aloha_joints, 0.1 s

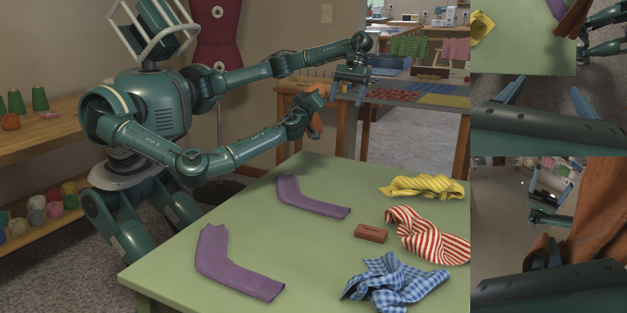R joints 69 -3 -61 66 -23 33 53, 497 238 1059, -5 95 32, -80 15 -59, 4. L joints 107 48 -88 43 -67 114 -96, 526 408 990, -8 -42 -91, -98 18 0, 88. Torso joints 245. Base. Camera 1035 -1054 1362, -51 78 -35, 84 54 -2
[1.866, 0.846, -1.528, 0.755, -1.169, 1.983, -1.679, 0.80, 1.207, -0.045, -1.070, 1.152, -0.394, 0.579, 0.922, 0.04, 0.245, 0.000, 0.000, 0.000]

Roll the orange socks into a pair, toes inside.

[1.866, 0.846, -1.528, 0.756, -1.169, 1.983, -1.679, 0.80, 1.204, -0.048, -1.083, 1.143, -0.337, 0.583, 1.024, 0.00, 0.244, 0.000, 0.000, 0.000]
